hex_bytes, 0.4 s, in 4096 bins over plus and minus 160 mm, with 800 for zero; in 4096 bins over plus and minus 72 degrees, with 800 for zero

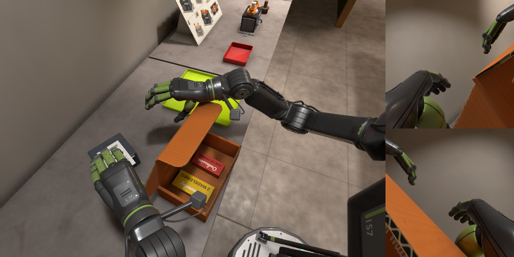R -90 436 393, -69 72 -6, -72 -69 -6, 83, tips 16 -2 124, 21 96 125, 4 96 125, -13 97 122, -27 94 107. L -172 441 215, -42 72 55, 44 69 -57, 94, tips 15 13 122, 21 -96 125, 4 -96 126, -12 -97 122, -28 -97 106. Base. Camera 645, -1 79 61, 100 2 0

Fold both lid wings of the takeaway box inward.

7FF8417C680080080020F8008008008008008008008008008008008008008008007C68097F580080080020B807793816800800800800800800800800800800800800800800800
